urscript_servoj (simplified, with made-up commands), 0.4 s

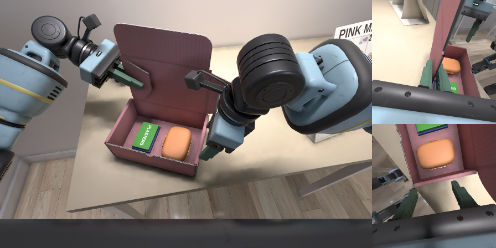R joints 98 30 -68 126 78 -95 16, 393 -50 919, 7 26 -96, 96 -26 0, 70. L joints 79 29 -34 80 112 -92 -67, 538 117 953, -26 -88 -41, -96 28 0, 9. Torso joints 385. Base. Head 0 56. Camera 194 1 1275, 56 0 -83, 0 -100 0
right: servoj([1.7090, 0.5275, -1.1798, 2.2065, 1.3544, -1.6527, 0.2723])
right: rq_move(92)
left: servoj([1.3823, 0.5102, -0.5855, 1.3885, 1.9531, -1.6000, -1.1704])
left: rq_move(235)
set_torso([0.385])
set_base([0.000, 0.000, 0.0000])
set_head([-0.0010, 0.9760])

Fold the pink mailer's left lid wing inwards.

right: servoj([1.4894, 0.9808, -0.8923, 2.3482, 1.4773, -1.2945, -0.0159])
left: servoj([1.3775, 0.5129, -0.5840, 1.3944, 1.9515, -1.5937, -1.1667])
left: rq_move(242)
set_base([0.000, 0.000, 0.0002])
set_head([0.0012, 0.9766])
